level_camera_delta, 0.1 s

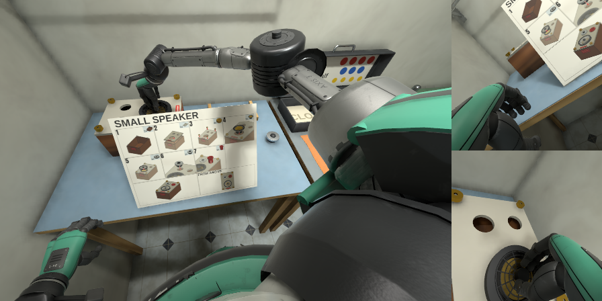R -271 406 543, 1 100 1, -78 0 63, 22, tips 16 27 125, 20 64 125, 4 65 126, -12 60 122, -28 63 109. L -346 533 106, -10 91 40, 20 41 -89, 46, tips 15 -17 124, 21 -77 125, 4 -77 125, -13 -77 121, -27 -79 109. Base. Head -35 48. Camera 573, 2 78 63, 100 -3 0

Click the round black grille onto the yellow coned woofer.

R500501500500500500512t500492499i500509500m500508499r500511500l500511500 L500500500500500500501t500500500i500499501m501500500r500500500l500500500 B500500500
